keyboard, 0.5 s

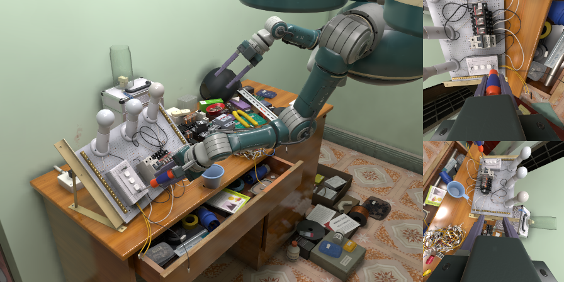R 41 477 1196, -71 69 -15, -69 -63 35, 42. L -133 640 873, -65 67 36, 59 74 -32, 25. Camera 909, 0 51 86, 100 0 0

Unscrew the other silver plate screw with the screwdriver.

L> a1 s2 i42 q42 l24 x25
